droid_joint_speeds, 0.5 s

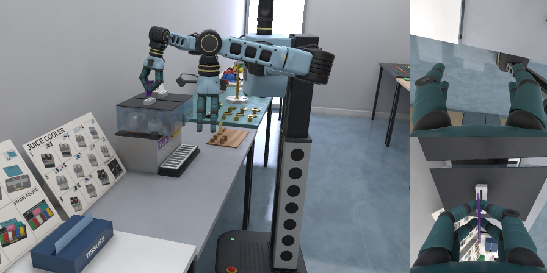R joints 89 12 -78 82 -101 93 80, 521 25 363, 19 10 -98, -96 21 -17, 0, tips 19 -7 130, 19 7 131, -19 7 130, -19 -7 130. L joints 86 124 -73 119 -81 101 -94, 236 528 377, 0 0 -100, 0 -100 0, 112, tips 19 66 131, 19 -66 131, -19 -66 131, -19 66 131. Torso joints 749. Base. Camera 169 1524 677, 7 -94 -33, -100 -8 2

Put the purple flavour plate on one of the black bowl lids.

[-0.03, 0.02, 0.01, 0.03, 0.02, -0.01, -0.01, 1.00, 0.000, -0.001, 0.002, 0.000, 0.000, 0.000, 0.000, 0.000, 0.000, 0.000, 0.000, 0.000, 0.00, 0.00, 0.00, 0.00, 0.00, 0.00, 0.00, 0.00, 0.000, 0.000, 0.000, 0.000, 0.000, 0.000, 0.000, 0.000, 0.000, 0.000, 0.000, 0.000, 0.000, 0.000, 0.000, 0.000]
